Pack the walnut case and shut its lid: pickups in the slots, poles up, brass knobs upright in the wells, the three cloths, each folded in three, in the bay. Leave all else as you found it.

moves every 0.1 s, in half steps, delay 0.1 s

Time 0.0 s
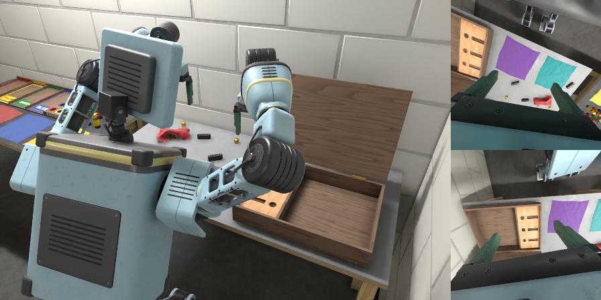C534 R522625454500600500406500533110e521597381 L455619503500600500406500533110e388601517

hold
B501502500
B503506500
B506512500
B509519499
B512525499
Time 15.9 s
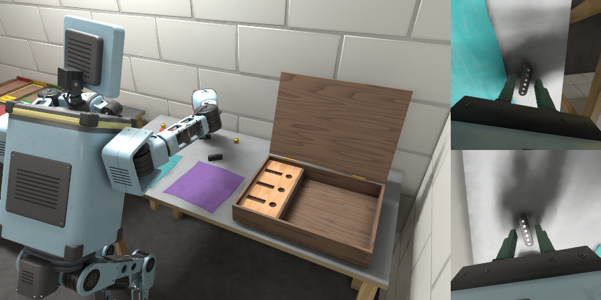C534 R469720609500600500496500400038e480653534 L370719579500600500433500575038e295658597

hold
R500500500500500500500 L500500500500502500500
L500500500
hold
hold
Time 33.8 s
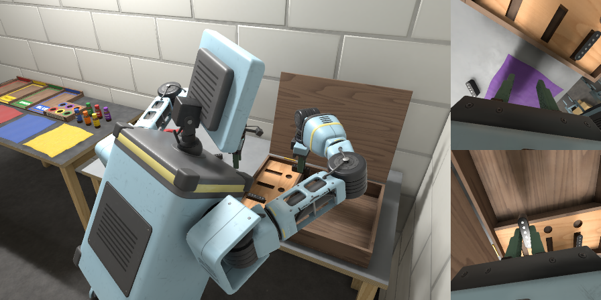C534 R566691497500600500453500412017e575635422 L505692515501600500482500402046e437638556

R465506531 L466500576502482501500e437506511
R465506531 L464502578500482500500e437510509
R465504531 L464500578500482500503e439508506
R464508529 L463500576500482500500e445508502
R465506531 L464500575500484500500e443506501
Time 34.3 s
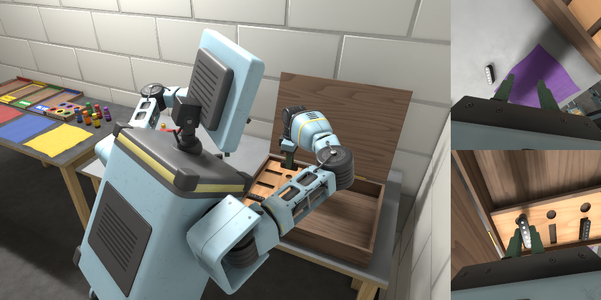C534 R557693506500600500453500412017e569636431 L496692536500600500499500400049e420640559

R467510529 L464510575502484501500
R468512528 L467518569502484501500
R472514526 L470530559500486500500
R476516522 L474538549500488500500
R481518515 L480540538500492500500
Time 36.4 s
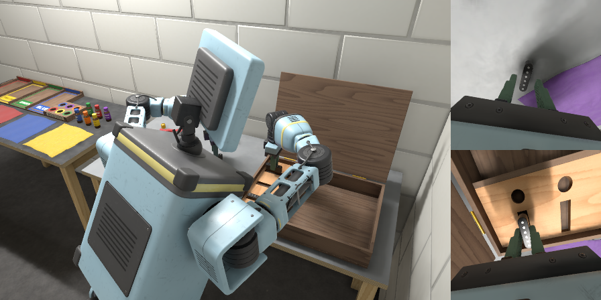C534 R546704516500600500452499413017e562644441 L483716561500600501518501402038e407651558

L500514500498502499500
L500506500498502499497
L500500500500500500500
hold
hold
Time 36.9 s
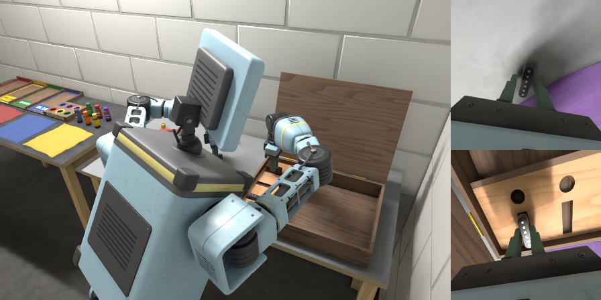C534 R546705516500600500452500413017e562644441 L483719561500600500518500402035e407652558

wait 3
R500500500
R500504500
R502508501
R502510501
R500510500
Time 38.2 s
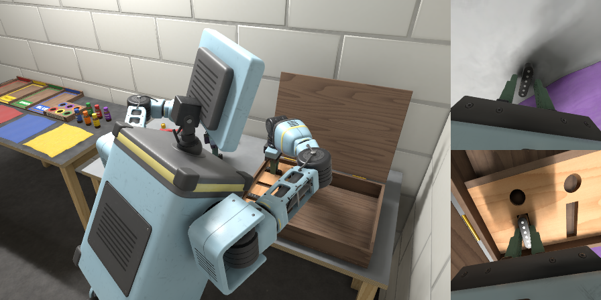C534 R546709517500600500452500413017e562646442 L483719561500600500518500402035e407652558

R500500500
hold
R500500500500500500500
hold
hold
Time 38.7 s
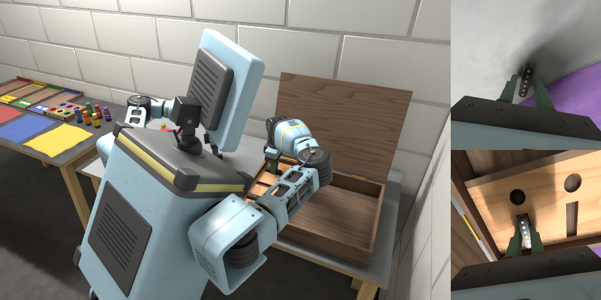C534 R546709517500600500452500413017e562645442 L483719561500600500518500402035e407652558

hold
R502500501500500500523 L500500500500500500465
hold
R500500500
hold
hold
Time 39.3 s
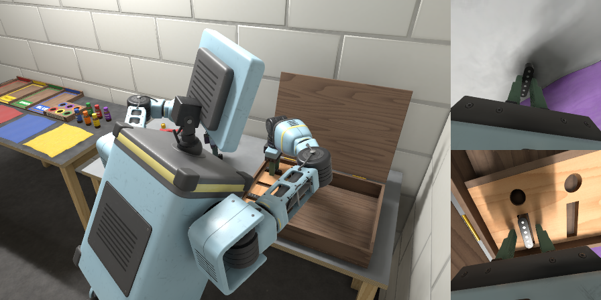C534 R546709517500600500452500413040e562645442 L483719561500600500518500402017e407652558

hold
R500492500 L500490500
R500484500 L500478500
R500474500 L500464500
R501468498 L500452500
R503462497 L503442497
R504458495 L507436492500502500500
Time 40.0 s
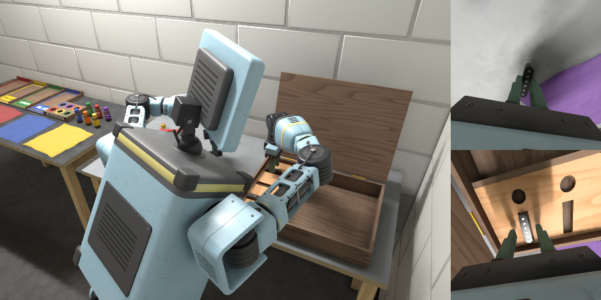C534 R547703517500600500451500413040e562642441 L483710561500600500518500402017e406649558

R511460488 L518440476500508500500
R521468479 L530450460500514500500
R533478471 L539458446499518502500e541474501
R541488465 L543464442499518502500e548474502
R544492462 L547468437500520500500e550476501
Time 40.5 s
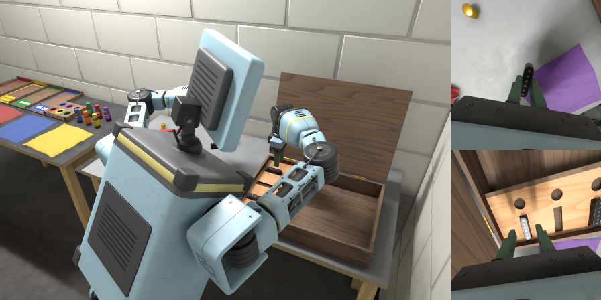C534 R552694511500600500451500413040e567638434 L490696552500600500507500400017e414643559

R544494462 L548472436500520500500
R544492462 L548478436500520500500
R545490460500500497500 L551486436498520499500
R545494460e524490457 L552498437498520499500
R544492462500498500500 L554502435500520500500
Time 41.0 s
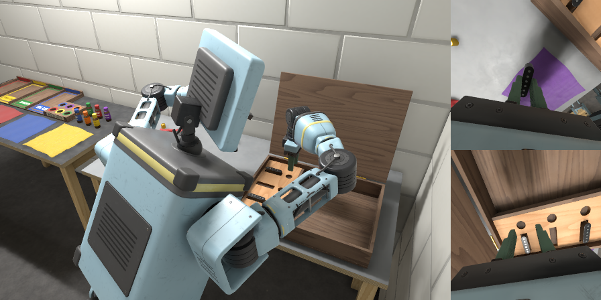C534 R564692501501600500452500412040e575637423 L503691534500600500488500401017e431639558

R544492462 L554504435500520500500
R544494462 L554504435500520500500e572492481
R544494462 L554504435500518500500e569490478
R544492462 L554502435500518500500
R544492462 L554504435500520500500
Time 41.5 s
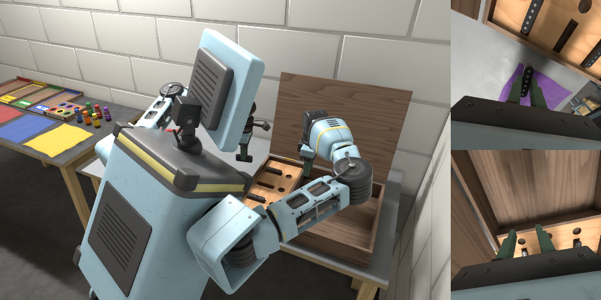C534 R576690490500600500452500412040e580637412 L517692516500600500470500405017e451637552

R544494462 L554506435500520500500
R543494463e510492464 L550508440498518499500
R539494465e509492463 L543512447498514499500
R532492469 L534518458500510500500
R525494477 L526522470501508498500
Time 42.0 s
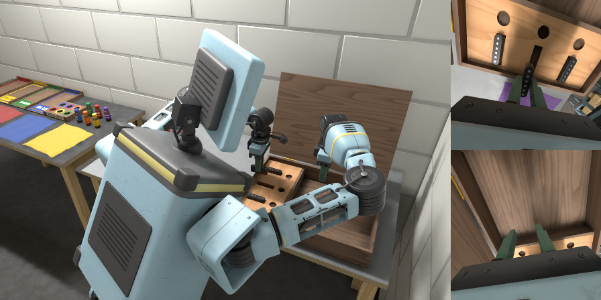C534 R587688480500600500452500412040e583636402 L530694500500600500455500411017e467639543

R520498483 L518524479
R515498489 L512520486
R508498494
L501502498
hold
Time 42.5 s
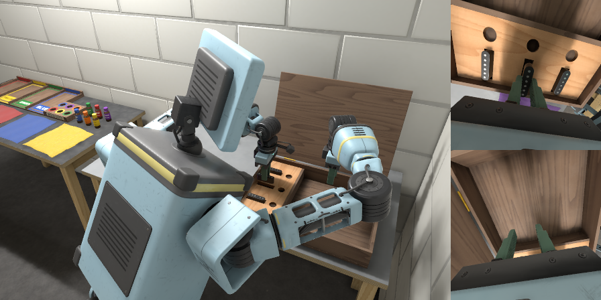C534 R591688476500600500452500412040e584636399 L534699496500600500453500412017e471641541

L498500499500502500500
hold
L500500500
hold
hold
L502508501
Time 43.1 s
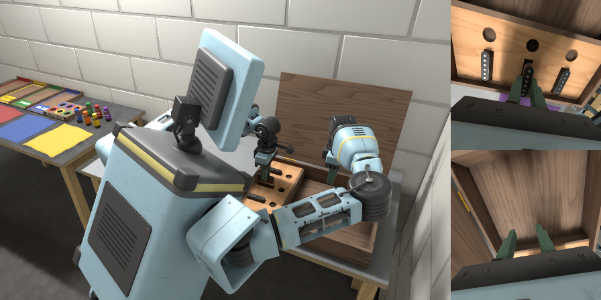C534 R591688476500600500452500412040e584636400 L534699496500600500452500412017e471641541

L502516501
L502520501
L500518500500498500500
L500510500
hold
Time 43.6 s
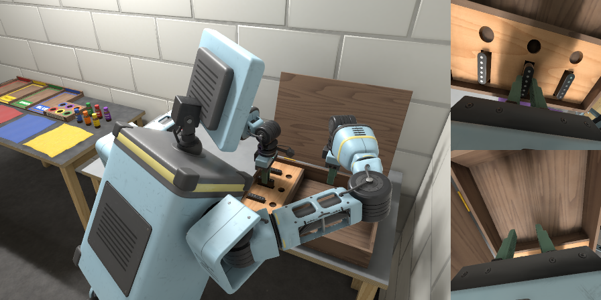C534 R591688476500600500452500412040e584636400 L534703496500600500453500412017e471644541

hold
L500502500
L500504500
L500506500
L500508500
L500510500500502500500
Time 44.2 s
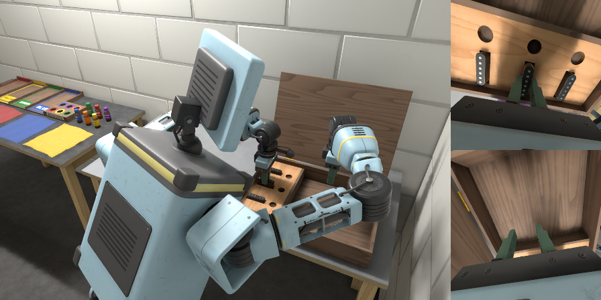C534 R591688476500600500452500412040e584636400 L534705496500600500453500412017e471645541

L500512500
L500512500
L500510500e500500500
L500508500e500500500
L500506500
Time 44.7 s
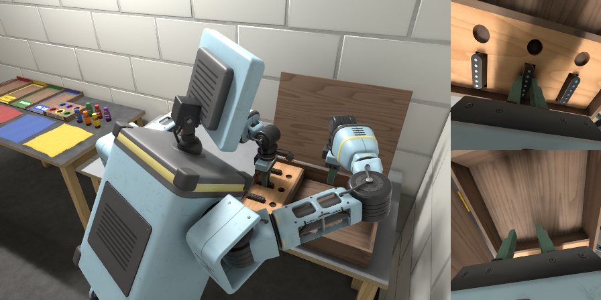C534 R591688476500600500452500412040e584636400 L534707496500600500452500412017e471645541

L500500500
hold
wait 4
L500500500500500500523
hold
hold
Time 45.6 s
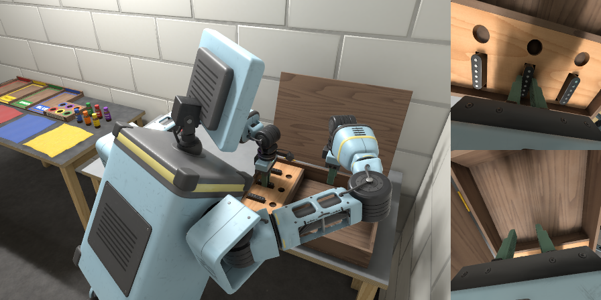C534 R591688476500600500452500412040e584636400 L534707496500600500452500412030e471645541

hold
hold
hold
L500490500
L500480500
L500468500
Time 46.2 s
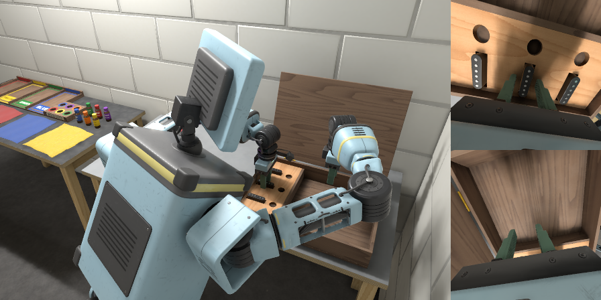C534 R591688476500600500452500412040e584636400 L534706496500600500452500412040e471644541

L499460502
L499454504
L495452512
L484460528
L473474546499500502503
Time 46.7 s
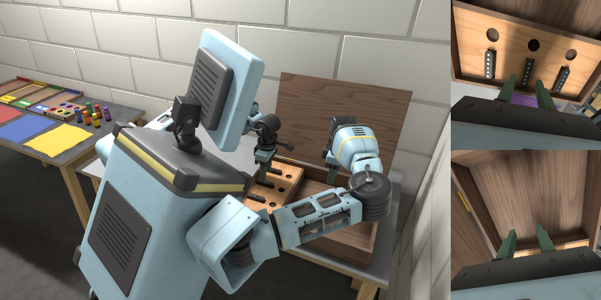C534 R591688476500600500452500412040e584636400 L533695498500600500452500412040e468639543

L466488560
L460496571
L458500575
L458500575e438496528
L458500572e438496526
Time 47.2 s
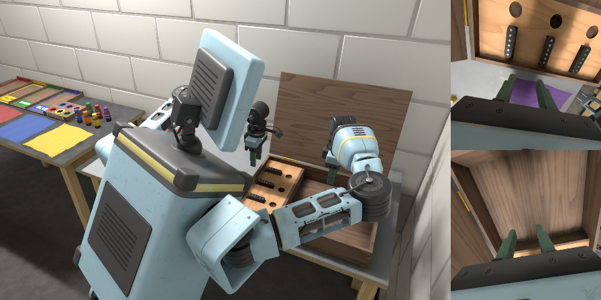C534 R591688476500600500452500412040e584636400 L524692516500600499452499412043e452639552

L458498572500500500504
L458498575
L458500575502500501505
L458500572
L460500574
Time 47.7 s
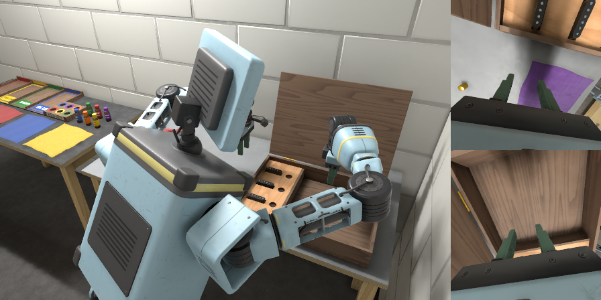C534 R591688476500600500452500412040e584636400 L512692536500600500452500412049e436641557

L464500575500498500500
L468502576
L480506578
L493510581e490504502
L503514582e507502501
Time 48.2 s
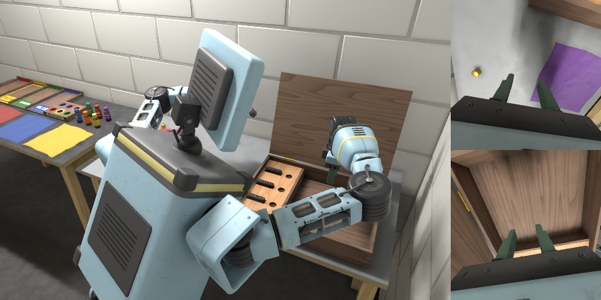C534 R591688476500600500452500412040e584636400 L505693557500600499453499412049e428643559

L507516583e514504499
L508516582
L508514582
L507516580
L507518577
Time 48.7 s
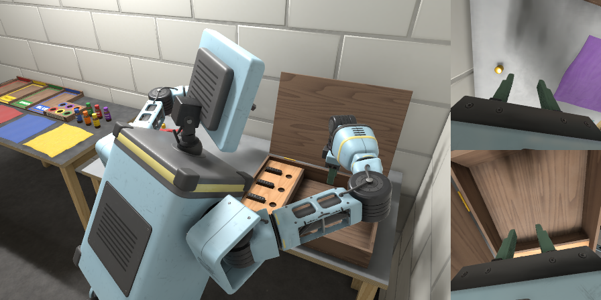C534 R591688476500600500452500412040e584636400 L507697580500600499453499412049e434645558

L506522566
L506528551
L507532535
L506534524
L504530517
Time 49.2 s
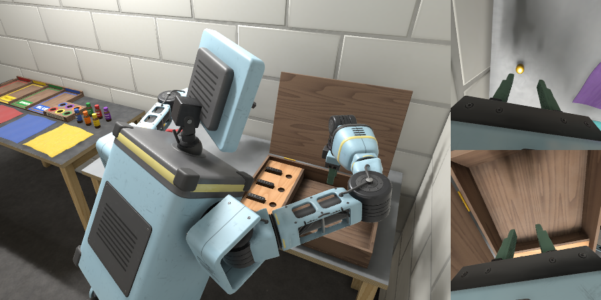C534 R591688476500600500452500412040e584636400 L509704594500600499453499412049e442649556

L502522510
L500512506
hold
hold
hold
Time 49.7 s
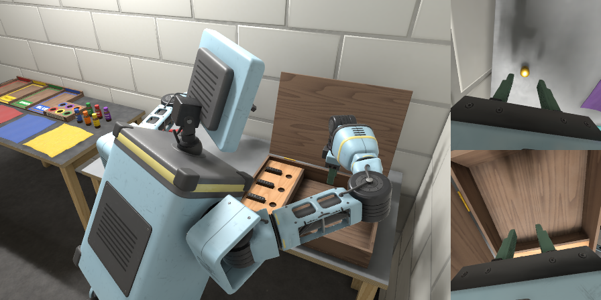C534 R591688476500600500452500412040e584636400 L509708596500600500453500412049e443651556

hold
L502514501500500500497
L502528501500500500494
L502538501
L502540501503502500497
L502538501
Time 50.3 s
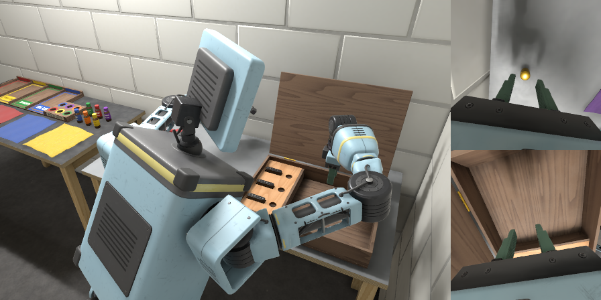C534 R591688476500600500452500412040e584636400 L509714596500600500453500412040e444654556

L502532501500500500500
L500520500
hold
hold
hold
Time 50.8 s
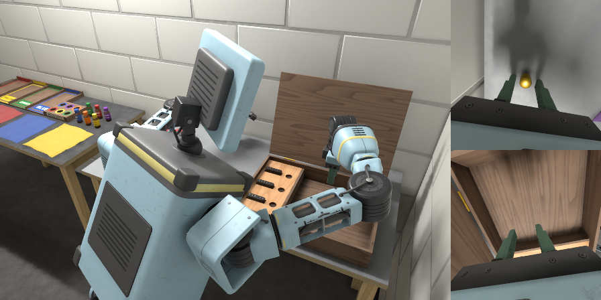C534 R591688476500600500452500412040e584636400 L509720596500600500452500412040e444656556

L500500500500500500460
hold
hold
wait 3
L500490500
L500480500
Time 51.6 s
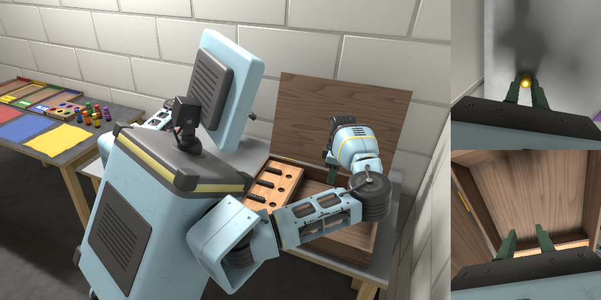C534 R591688476500600500452500412040e584636400 L509720596500600500452500412022e444656556

L500468500
L500460500
L500450497
L499448489
L499450470
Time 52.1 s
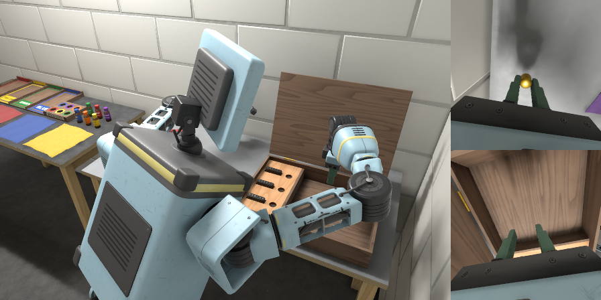C534 R591688476500600500452500412040e584636400 L509709596500600500452500412022e442651556

L496460449
L497468431e458474506
L496474419e461482506
L495476414e465484504
L495478414
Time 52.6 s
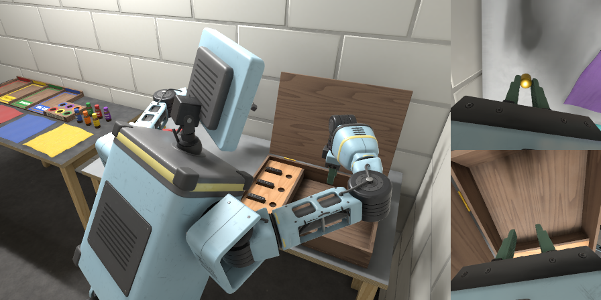C534 R591688476500600500452500412040e584636400 L508700579500600501452501412022e433646558

L497474415498498499500
L495478414
L497476415
L503478418
L514486420
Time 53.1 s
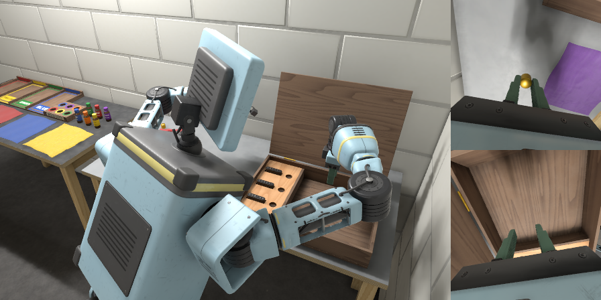C534 R591688476500600500452500412040e584636400 L507693556500600501453501412022e430642558

L529492424
L543496426
L550500427e557490486
L550502427e560488483
L550500430
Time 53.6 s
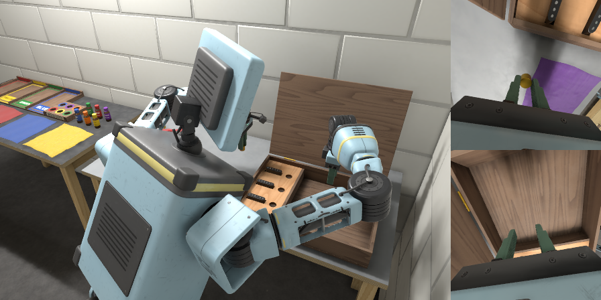C534 R591688476500600500452500412040e584636400 L516692536500600500453500412022e443640555

L552502428
L552502428
L550502430
L549500429
L550500427
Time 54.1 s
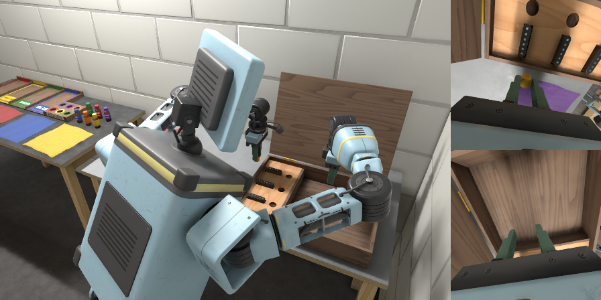C534 R591688476500600500452500412040e584636400 L530692516500600500453500412022e461640547

L552502428e565492456
L549502431
L546502434
L539506443
L534512452
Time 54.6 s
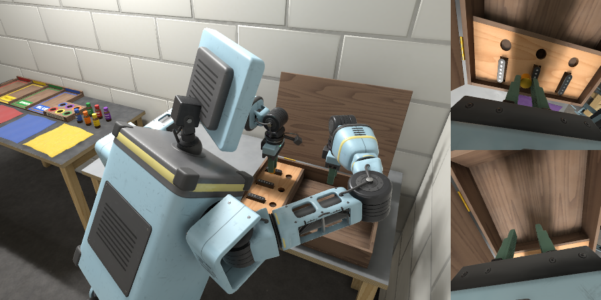C534 R591688476500600500452500412040e584636400 L543693497500600500453500412022e477639535

L526518464
L519524475
L513522482
L509518487
L505510494
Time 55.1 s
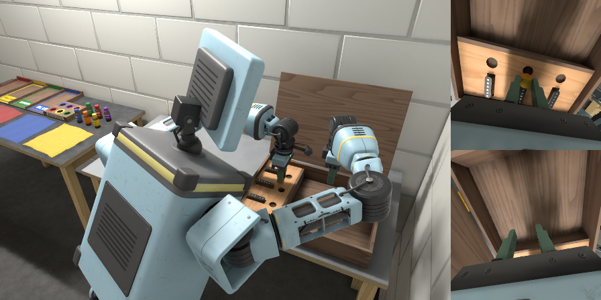C534 R591688476500600500452500412040e584636400 L548698489500600500453500412022e483642530

hold
hold
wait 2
L498508499
L498518499
L500522500
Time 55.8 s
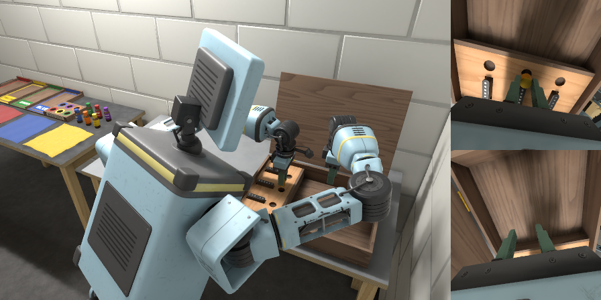C534 R591688476500600500452500412040e584636400 L549700488500600500453500412022e483643529

L500518500
L500510500
hold
L500500500
hold
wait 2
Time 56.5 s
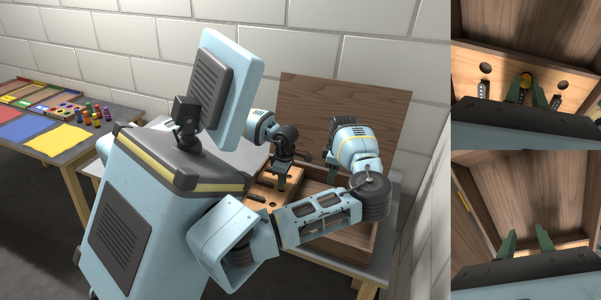C534 R591688476500600500452500412040e584636400 L549704488500600500453500412022e483645530

L500504500
L500508500
L500510500
L501510498
L500512497500502500500
L500512500
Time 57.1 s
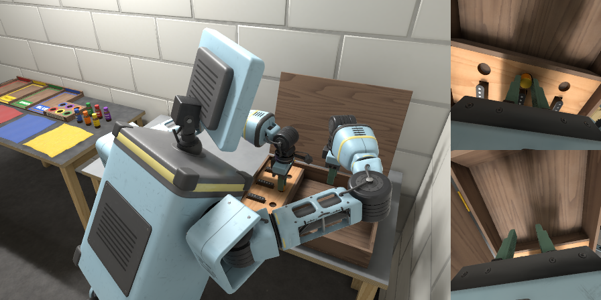C534 R591688476500600500452500412040e584636400 L549706488500600500453500412022e483646529

L500510500
L500508500
L500508500
L500506500
L500500500
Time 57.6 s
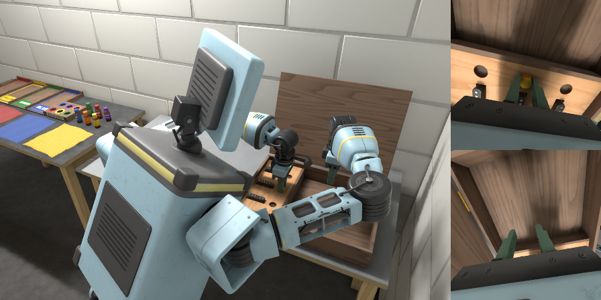C534 R591688476500600500452500412040e584636400 L549708488500600500452500412022e484647529

hold
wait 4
L500500500500500500518
hold
hold
hold
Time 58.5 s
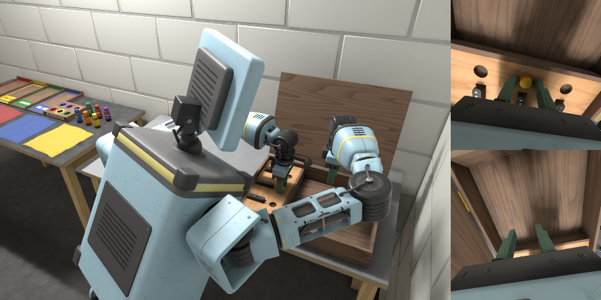C534 R591688476500600500452500412040e584636400 L549708488500600500452500412040e484647530

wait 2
R498500499500504500500 L500494500
R497500500500508500500 L500486500
R497500500502512501500 L500478500
R494500500502516501500 L500474500
R493500499503520500500 L500468500
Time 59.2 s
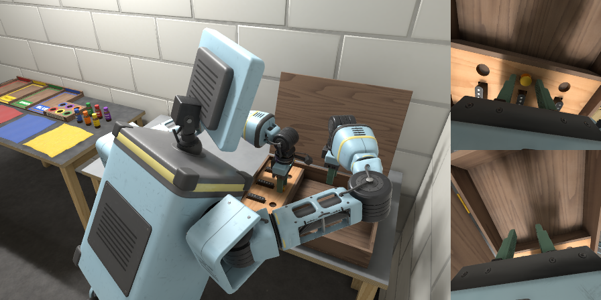C534 R591688476500600501446500416040e584636399 L549704488500600500452500412040e483645529

R493500499503522500503 L499462502
R491500498504526501500 L498458506498498499500
R490500499503530503500 L492460509498496499500
R490500499503532503500 L484470518498492499500
R489500501504532501500 L479480527500488497500
